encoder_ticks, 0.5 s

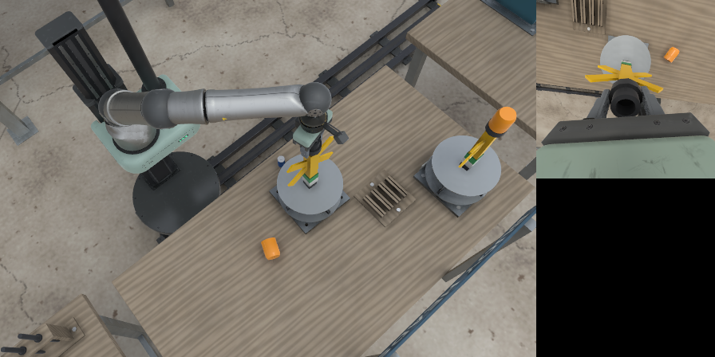R joints -7 45 55 59 -35 91 -142, 562 329 1088, 0 0 -100, 23 -97 0, 53. Torso joints 469. Base. Camera 958 -67 2178, -34 21 -92, 64 76 -7
1970,2558,2670,2715,1646,3086,432,53,469,0,0,2048

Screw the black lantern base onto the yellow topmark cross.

1977,2560,2668,2741,1645,3062,439,43,469,0,0,2048
